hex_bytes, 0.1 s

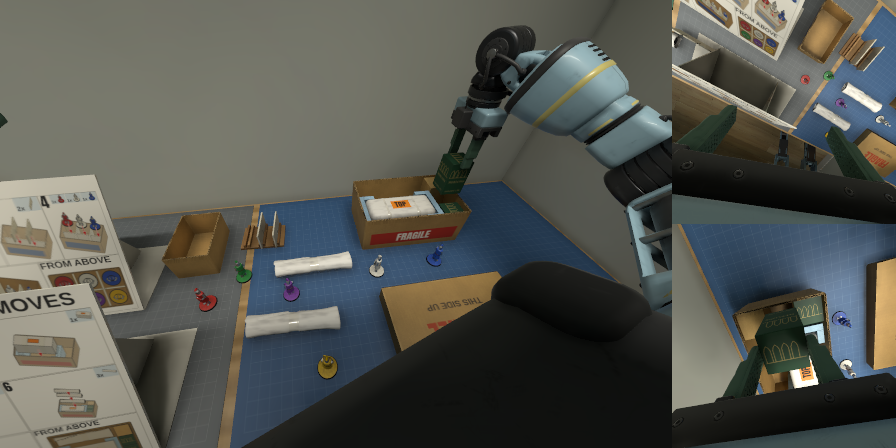R 304 281 503, 0 100 -1, 13 -1 -99, 53. L -379 77 190, 0 100 0, 90 0 44, 110. Base. Head -26 46. Camera 504, 0 72 70, 100 0 0

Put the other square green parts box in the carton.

8137F48548007FF80F927800800800800800800000800800800800800
